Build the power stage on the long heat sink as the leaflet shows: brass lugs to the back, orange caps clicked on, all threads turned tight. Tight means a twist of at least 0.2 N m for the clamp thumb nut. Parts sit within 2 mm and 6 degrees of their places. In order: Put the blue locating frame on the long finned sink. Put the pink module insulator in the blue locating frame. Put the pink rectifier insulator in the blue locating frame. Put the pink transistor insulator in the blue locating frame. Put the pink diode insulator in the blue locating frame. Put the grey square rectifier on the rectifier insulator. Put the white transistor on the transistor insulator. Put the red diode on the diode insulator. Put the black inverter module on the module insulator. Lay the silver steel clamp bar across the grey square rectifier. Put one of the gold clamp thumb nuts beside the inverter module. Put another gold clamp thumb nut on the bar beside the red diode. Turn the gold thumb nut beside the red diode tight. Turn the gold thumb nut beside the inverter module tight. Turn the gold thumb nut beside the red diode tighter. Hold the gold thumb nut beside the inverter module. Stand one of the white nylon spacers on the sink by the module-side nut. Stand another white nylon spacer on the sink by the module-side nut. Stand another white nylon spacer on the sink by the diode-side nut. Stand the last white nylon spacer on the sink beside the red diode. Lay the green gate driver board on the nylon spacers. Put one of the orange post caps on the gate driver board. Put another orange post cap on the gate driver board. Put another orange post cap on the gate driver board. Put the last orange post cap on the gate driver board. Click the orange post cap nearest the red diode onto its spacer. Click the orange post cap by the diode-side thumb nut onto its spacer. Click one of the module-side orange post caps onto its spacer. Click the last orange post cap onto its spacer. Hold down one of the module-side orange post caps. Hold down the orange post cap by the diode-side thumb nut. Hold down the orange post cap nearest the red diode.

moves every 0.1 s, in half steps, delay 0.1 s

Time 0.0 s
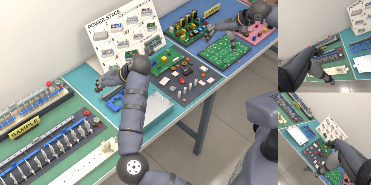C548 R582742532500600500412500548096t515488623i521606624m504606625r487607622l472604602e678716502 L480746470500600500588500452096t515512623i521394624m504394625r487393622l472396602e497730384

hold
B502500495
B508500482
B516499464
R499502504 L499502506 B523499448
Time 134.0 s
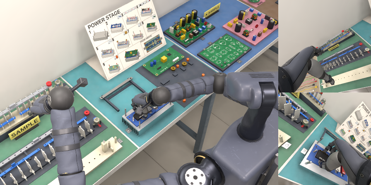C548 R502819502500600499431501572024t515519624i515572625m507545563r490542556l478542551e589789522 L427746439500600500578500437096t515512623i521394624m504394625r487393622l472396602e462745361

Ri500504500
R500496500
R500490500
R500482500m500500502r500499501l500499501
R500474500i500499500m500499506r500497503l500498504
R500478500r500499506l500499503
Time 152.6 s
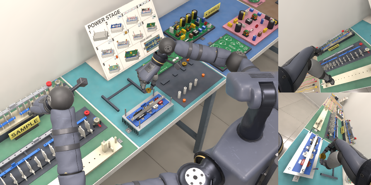C548 R508803520500600501420500440010t515529624i516563626m507545563r490543556l478542551e603770535 L427746439500600500578500437096t515512623i521394624m504394625r487393622l472396602e462745361

R448500405500484500500
R452506411498486500500
R459512423498490500500
R469522440500494500500t503517494
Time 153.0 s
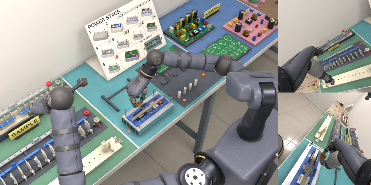C548 R498804501500600500427500432010t515529624i516563626m507545563r490543556l478542551e590771530 L427746439500600500578500437096t515512623i521394624m504394625r487393622l472396602e462745361

R480528460
R491528480
R496520493
hold
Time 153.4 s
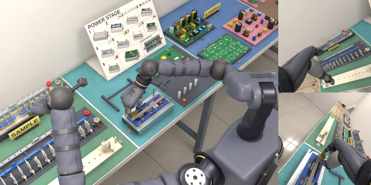C548 R495810495500600500428500431009t517530624i516563626m507545563r490543556l478542551e587774527 L427746439500600500578500437096t515512623i521394624m504394625r487393622l472396602e462745361

R500502500
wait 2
R499504502
R499508504
R499506502
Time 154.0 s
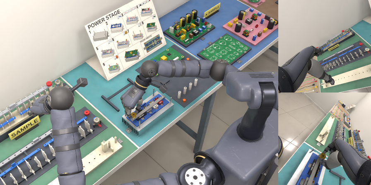C548 R495810495500600500428500431009t517530624i516563626m507545563r490543556l478542551e587774527 L427746439500600500578500437096t515512623i521394624m504394625r487393622l472396602e462745361

Re500494502
R500504500
R500508500t501516495
R502512500500498500500
